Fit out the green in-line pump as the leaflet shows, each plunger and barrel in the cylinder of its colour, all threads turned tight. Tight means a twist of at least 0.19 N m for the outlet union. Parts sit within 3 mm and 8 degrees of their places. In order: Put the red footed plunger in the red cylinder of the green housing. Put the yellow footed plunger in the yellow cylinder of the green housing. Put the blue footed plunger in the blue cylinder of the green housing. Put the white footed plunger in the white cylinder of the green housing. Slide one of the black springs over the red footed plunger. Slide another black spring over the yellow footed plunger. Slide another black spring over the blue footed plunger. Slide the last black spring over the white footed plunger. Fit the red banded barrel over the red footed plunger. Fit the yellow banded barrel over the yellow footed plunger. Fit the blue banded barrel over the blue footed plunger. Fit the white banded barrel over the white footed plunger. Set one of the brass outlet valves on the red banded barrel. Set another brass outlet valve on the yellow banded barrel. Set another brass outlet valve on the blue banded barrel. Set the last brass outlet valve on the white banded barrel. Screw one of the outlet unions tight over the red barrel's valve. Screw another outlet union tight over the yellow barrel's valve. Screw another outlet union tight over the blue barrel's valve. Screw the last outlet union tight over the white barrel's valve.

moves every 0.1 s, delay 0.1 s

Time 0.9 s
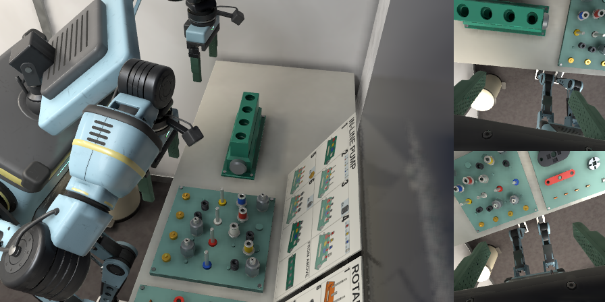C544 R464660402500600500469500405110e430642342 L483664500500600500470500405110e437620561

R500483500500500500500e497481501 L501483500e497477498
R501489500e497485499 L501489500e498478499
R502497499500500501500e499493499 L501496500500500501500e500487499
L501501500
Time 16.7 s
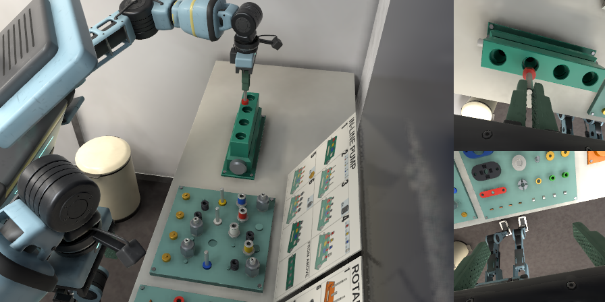C544 R448654338500600499483499401110e396633291 L511701529499600499483499401009e436652546

L506499526501500499500
L503499513
hold
hold
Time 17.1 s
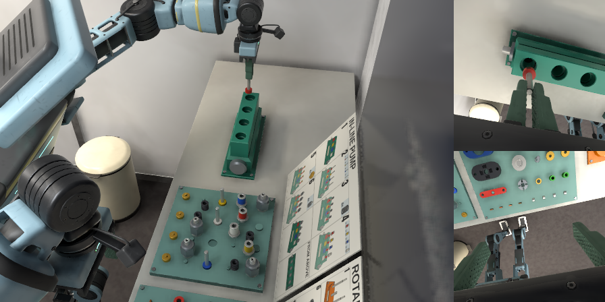C544 R448654338500600499483499401110e396633291 L514701541500600500483500401009e436652546

hold
L503511500
L505520500
L504522500
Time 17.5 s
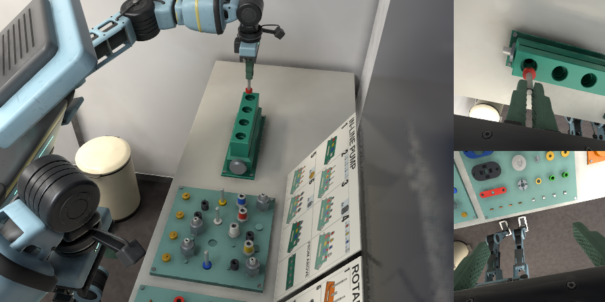C544 R448654338500600499483499401110e396633291 L514702541500600500483500401009e437653546

L502518499
L500515500
Re500500500 L499514500e501501500
L500517500
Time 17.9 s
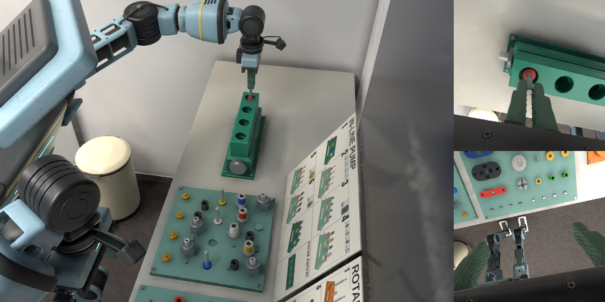C544 R448654338500600499483499401110e396633291 L515710541500600500483500401009e438656546

L501519500
L500519500500500501500
L500514500
L500508500
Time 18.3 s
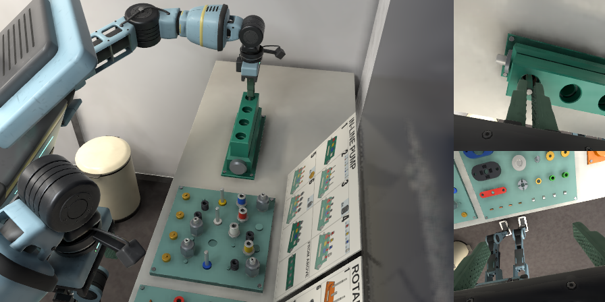C544 R448654338500600499483499401110e396633291 L515718541500600500483500401009e438658545

L500502500500500500513
hold
hold
hold
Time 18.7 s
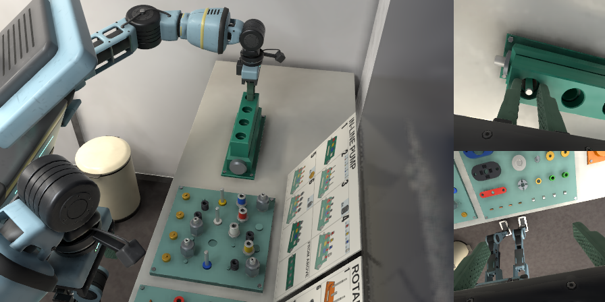C544 R448654338500600499483499401110e396633291 L515720541499600500483500401022e438659545

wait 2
L499490498
L498480493500500500503
L494483478
L490492463
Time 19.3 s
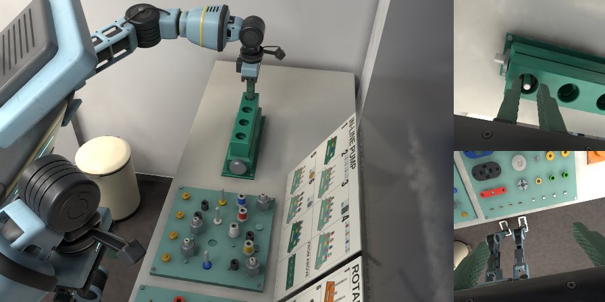C544 R448654338500600499483499401110e396633291 L515716539499600500483500401025e438657546

L487499454e497496503
L487501451e500496501
L487502450e503497497
L486502450e507498494
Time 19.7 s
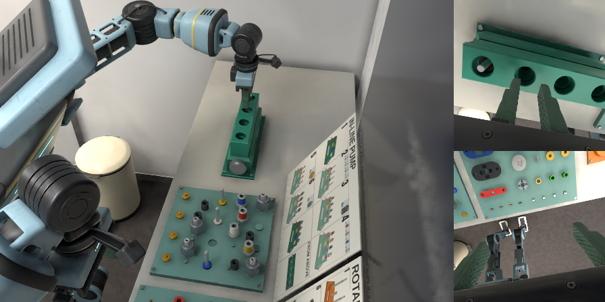C544 R448654338500600499483499401110e396633291 L510714524500600501483500401025e436656546

L486501450e508497492
L487502450e511497490
L487502450e513496487
L487502451e514496485
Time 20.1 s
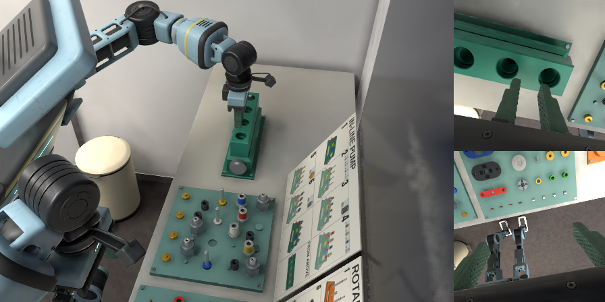C544 R448654338500600499483499401110e396633291 L504715500500600500483500401025e440654543

L487502451e515496483
L487503450e517497480
L487507451e517498479
L487513454e518500475
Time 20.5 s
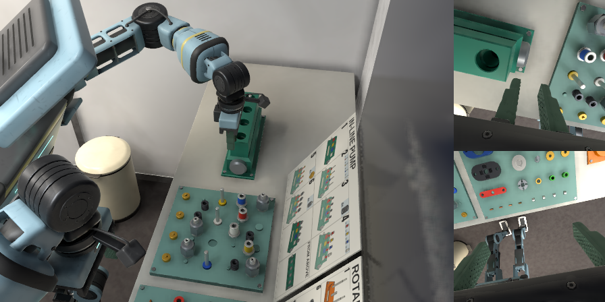C544 R448654338500600499483499401110e396633291 L498716478500600500483500401025e447653535

L489519458e516503477
L491523463e515505477
L493521472e511507483
L495515481
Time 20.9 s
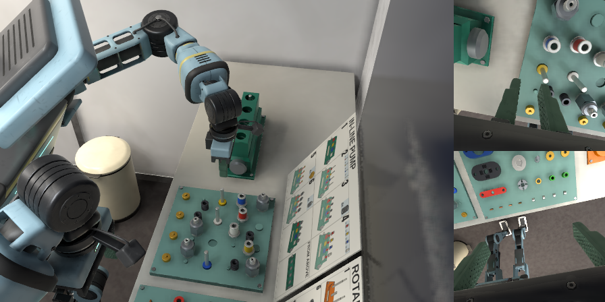C544 R448654338500600499483499401110e396633291 L493724460499600500483500401025e454654525

L497509490
L499502497500500499500
L500500500
hold
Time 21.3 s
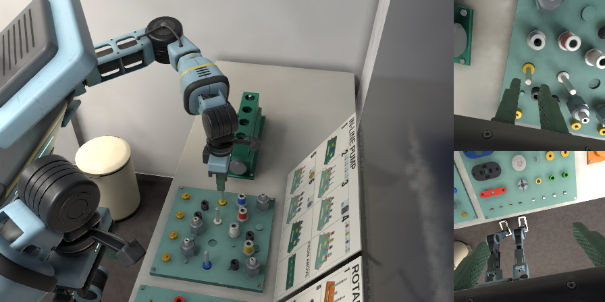C544 R448654338500600499483499401110e396633291 L492728454500600500483500401025e456656521

hold
hold
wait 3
L501507501
L501515501
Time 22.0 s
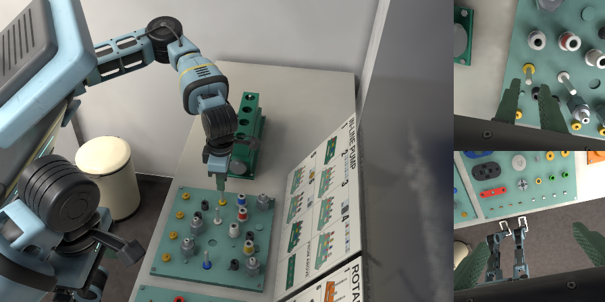C544 R448654338500600499483499401110e396633291 L492728454500600500483500401025e456656522

L501517500
L500512500
L500506500
hold
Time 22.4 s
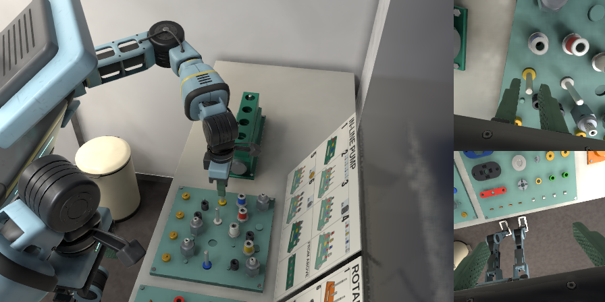C544 R448654338500600499483499401110e396633291 L492734454500600500483500401025e457659521

hold
L500500500500500500475
hold
hold
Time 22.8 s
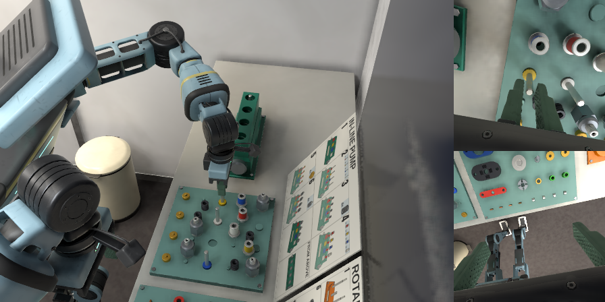C544 R448654338500600499483499401110e396633291 L492734454500600500483500401010e457659521

hold
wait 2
L500492500
L500483500
L500471499
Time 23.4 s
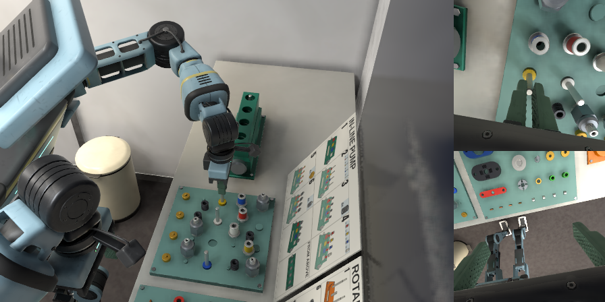C544 R448654338500600499483499401110e396633291 L492733455500600500483500401009e457658521

L499462501e496481503
L501455506e494479506
L503454513e491480509
L507459526e487486517
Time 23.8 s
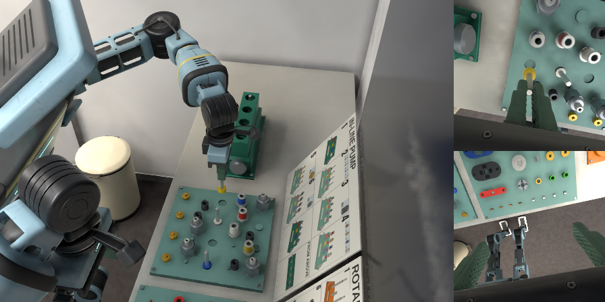C544 R448654338500600499483499401110e396633291 L492718455501600500483500401009e455652523

L510467537e484491522
L512478545e482496525
L514486548e483499523
L515494550500500500500e484504522
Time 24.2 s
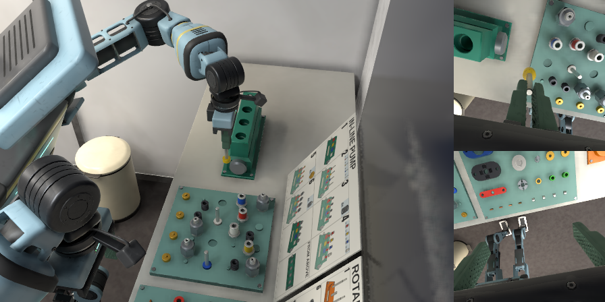C544 R448654338500600499483499401110e397633291 L496703470500600500483500401009e448647532

L514500551e485506520
L514501551e485505518
L514501551
L515500551
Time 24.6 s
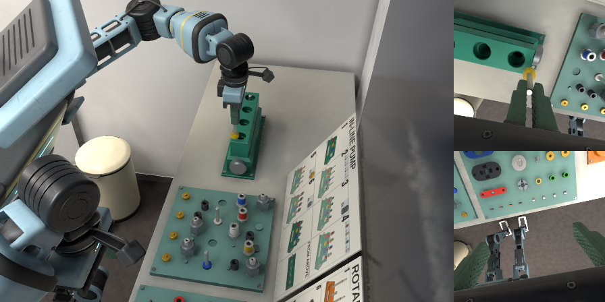C544 R448654338500600499483499401110e396633291 L503702492500600500483500401009e441649540

L515500551
L514501549
L512501545
L510500536e498500502
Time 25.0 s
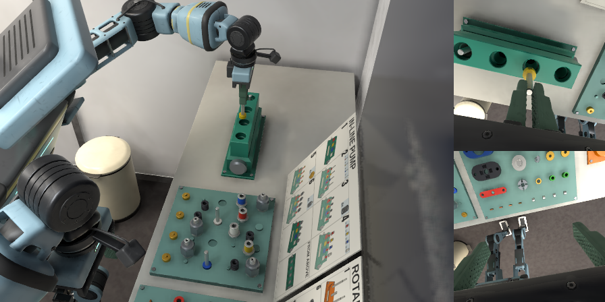C544 R448654338500600499483499401110e396633291 L509702514500600500483500401009e437652545

L508500526e500498500
L504499513
L501500504
hold
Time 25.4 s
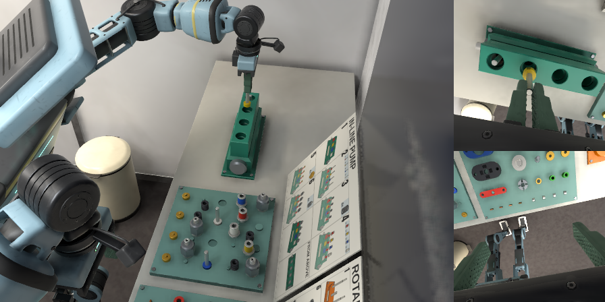C544 R448654338500600499483499401110e396633291 L512702526500600500483500401009e437652545

hold
L501509499
L501518499
L501519499
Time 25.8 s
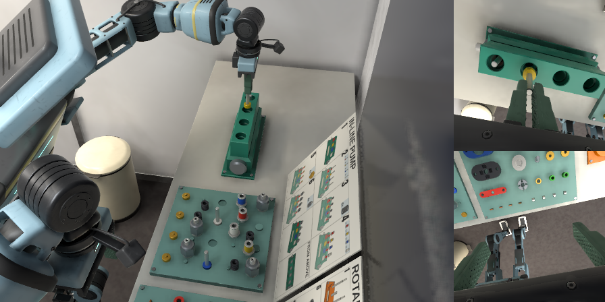C544 R448654338500600499483499401110e396633291 L512705526500600500483500401009e437653545

L501514500
L500513500
L499514500
L500517500
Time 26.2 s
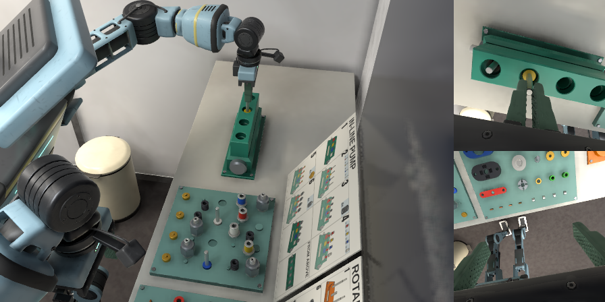C544 R448654338500600499483499401110e396633291 L512712526500600500483500401009e437655546

L501518500
L501517500501500500500
L500513499
L500507500
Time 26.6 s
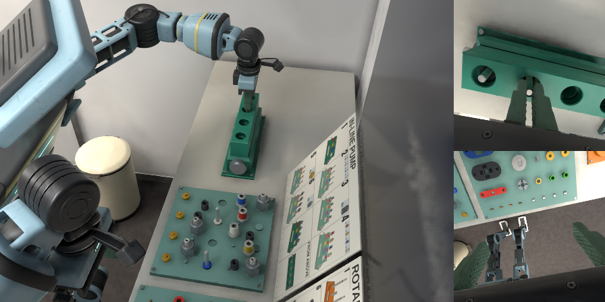C544 R448654338500600499483499401110e396633291 L512719526500600501483501401009e438658546

L500502500500500500513
L500500500
hold
hold
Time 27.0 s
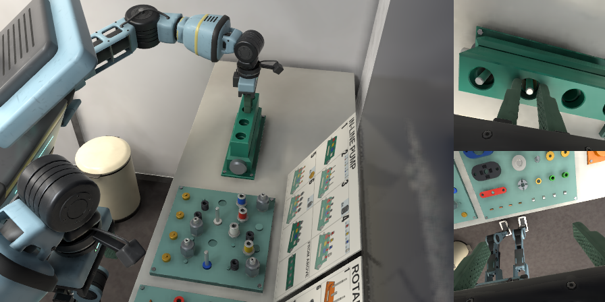C544 R448654338500600499483499401110e396633291 L512720526500600501483501401022e438659546

hold
hold
L499490498e500493500
L498480493500500500503
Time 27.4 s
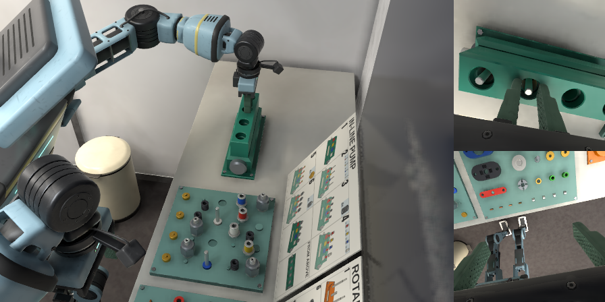C544 R448654338500600499483499401110e396633291 L512720526500600501483501401022e438659546

L494483478
L491492463
L489499454
L488502451e508496493
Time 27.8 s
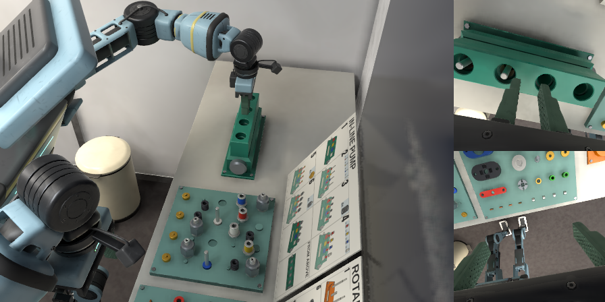C544 R448654338500600499483499401110e396633291 L510714514500600501483501401025e438656545

L487503450e511495489
L488502450e512496487
L488503450e515497484
L488502450e515497482
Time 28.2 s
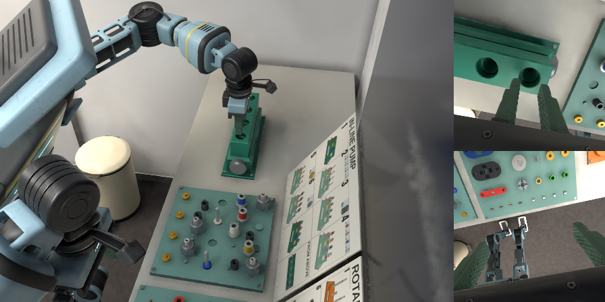C544 R448654338500600499483499401110e396633291 L504715492500600501483501401025e442654541

L488502450e517496480
L488503451e516496478
L488504451e517496476
L488506451e517498473
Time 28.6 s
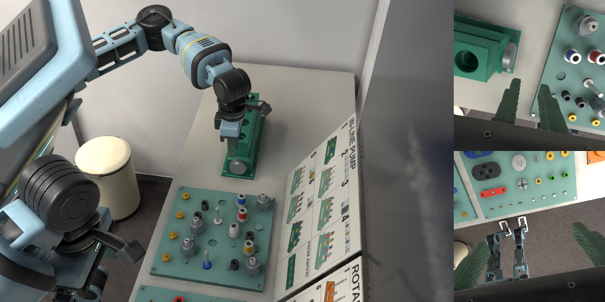C544 R448654338500600499483499401110e396633291 L499716471500600501483501401025e449652532

L488508451e517501471
L488508451e516499469
L488508451
L488509451
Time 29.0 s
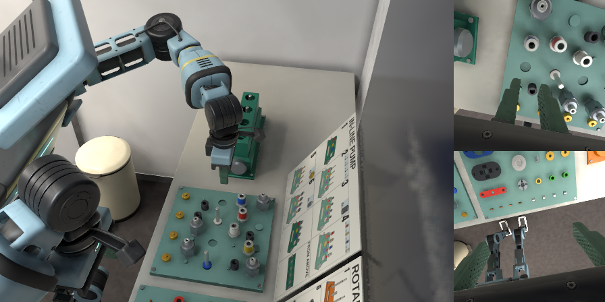C544 R448654338500600499483499401110e397633291 L493719450500600501483501401025e457652519

L488510451
L489508451e511501461
L489509451
L488509452
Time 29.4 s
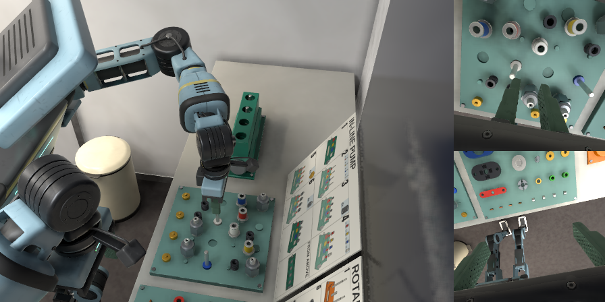C544 R448654338500600499483499401110e396633291 L488723428500600501483501401025e463653502

L488509454
L490507457e502504463
L492506466e501503468
L494504476e500503477
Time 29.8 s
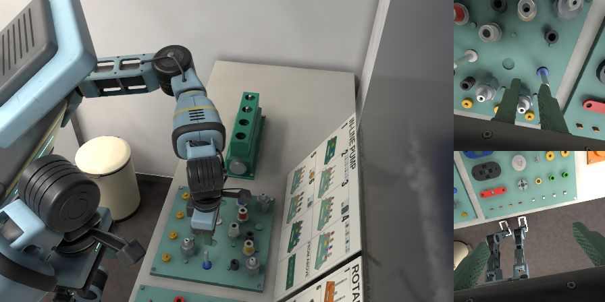C544 R448654338500600499483499401110e396633291 L483727409500600500483500401025e465655484

L497503488e500503489
L500499496e499498498
hold
hold
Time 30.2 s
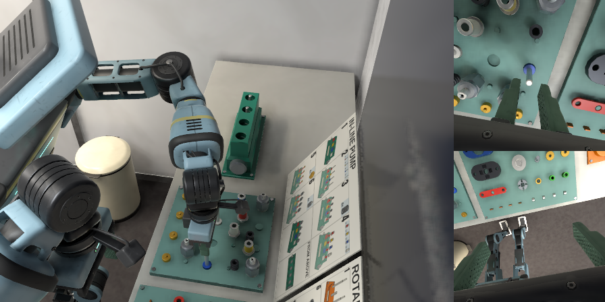C544 R448654338500600499483499401110e397633291 L482727404500600500483500401025e465656478

hold
hold
L500507500
L499515500
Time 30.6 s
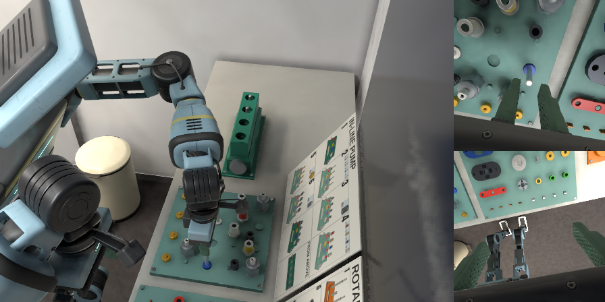C544 R448654338500600499483499401110e396633291 L482728404500600500483500401025e465656478

L499517500
L500513499
L500507500
hold
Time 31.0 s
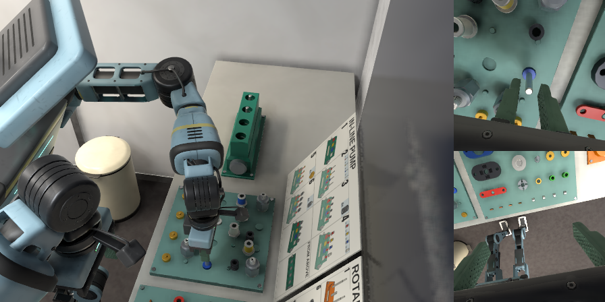C544 R448654338500600499483499401110e396633291 L482734404500600500483500401025e465660478

hold
L500500500499500500475
hold
L500500500500500500500
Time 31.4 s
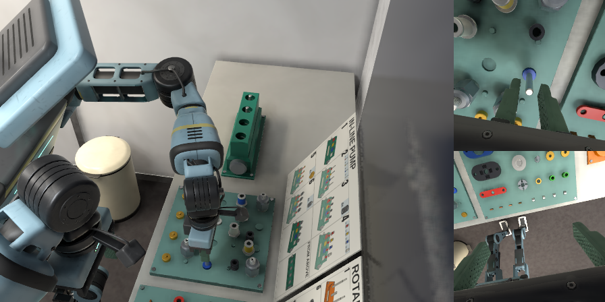C544 R448654338500600499483499401110e396633291 L482734404500600500483500401018e465660478

hold
hold
hold
L500492500
L499483499
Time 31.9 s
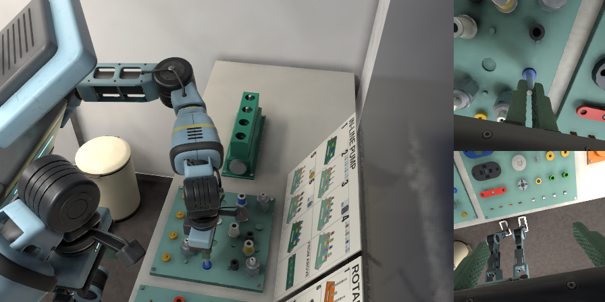C544 R448654338500600499483499401110e396633291 L482734404500600500483500401009e465660478

L499472500
L500464502e498480505
L502459509e497475511
L504461518
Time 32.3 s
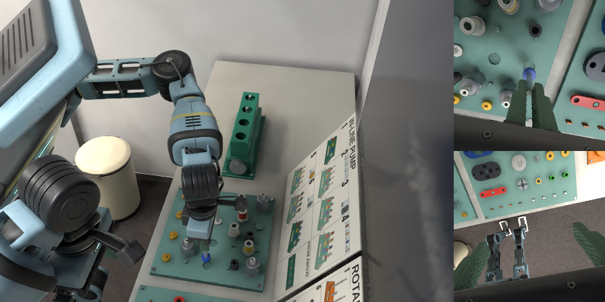C544 R448654338500600499483499401110e396633291 L482723404500600500483500401009e465654479

L508471533
L511483544
L513489550e493496544
L513491550e492495542
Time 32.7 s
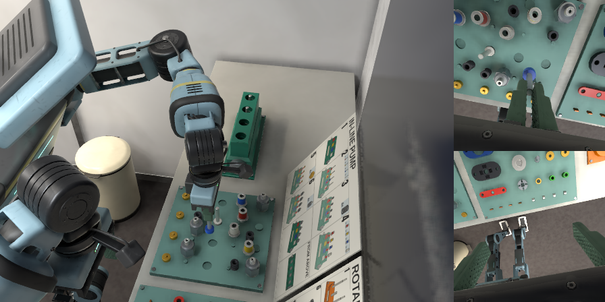C544 R448654338500600499483499401110e396633291 L485711417500600500483500401009e464648492

L512491550e490497541
L512491550e488498540
L512492550e487501538
L513490550e485499536
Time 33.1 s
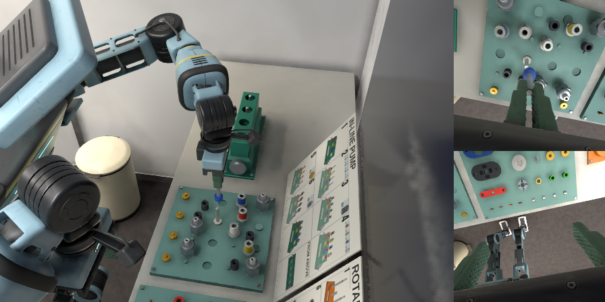C544 R448654338500600499483499401110e396633291 L491707439500600500483500401009e459647510

L513492550e484501534
L513491549500500500500e483501532
L512494550e484502528
L513494550
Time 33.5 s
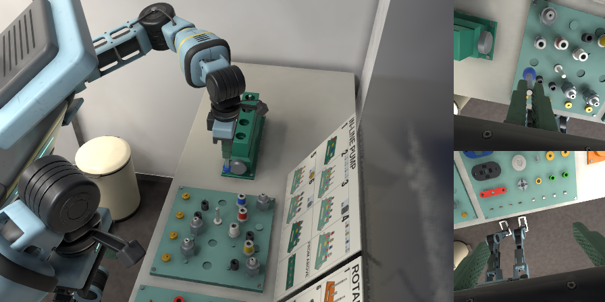C544 R448654338500600499483499401110e397633291 L496703461500600500483500401009e452647525

L513499551
L513500550
L513501550500500500500
L513500550e486505517
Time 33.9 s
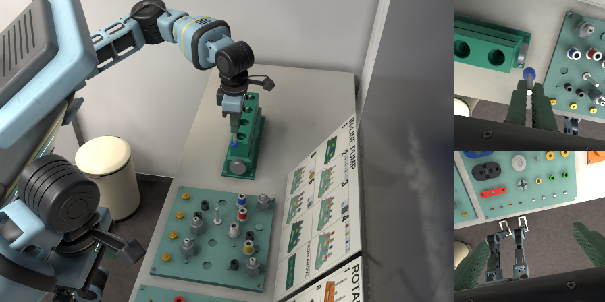C544 R448654338500600499483499401110e396633291 L502702483500600500483500401009e445649536

L512501548e486502515
L511501545
L509500536
L507500525
